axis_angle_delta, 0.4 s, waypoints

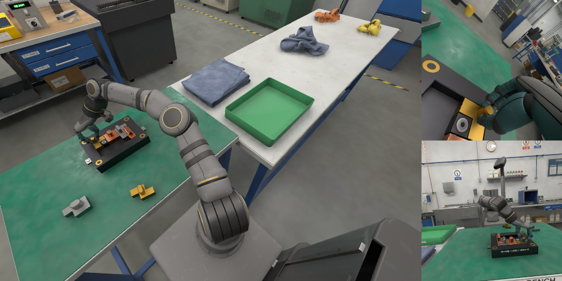R 616 131 55, 0 4 -100, 29 96 4, 8, tips 14 27 104, 21 49 105, 5 47 105. Base. Camera -6 106 598, 44 -43 -79, -70 -71 0

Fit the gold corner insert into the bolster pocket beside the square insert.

position: 0.0 0.0 0.0; rotation: -0.72 0.56 -0.42 0.1; gripper: 1.8; thumb: 0.0 -0.6 0.0; index: 0.0 0.7 0.0; middle: 0.0 0.8 0.0
base: 0.0 0.0 0.0
